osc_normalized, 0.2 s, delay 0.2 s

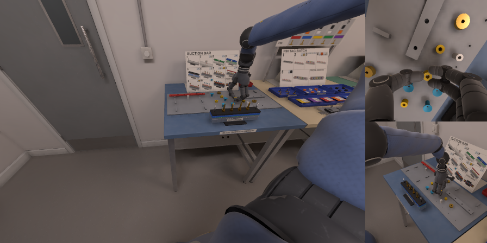R 621 -705 24, 0 -1 -100, -100 0 0, 7, tips 0 -16 157, 15 14 159, -15 14 159. Base. Camera 130 -48 428, 69 -36 -63, -47 -88 0

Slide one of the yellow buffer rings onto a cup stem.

[-0.111, 0.223, 0.141, -0.002, -0.005, -0.105, 1.00, 0.000, 0.000, 0.000, 0.000, 0.000, 0.000, 0.000, 0.000, 0.000, 0.000, 0.000, 0.000]
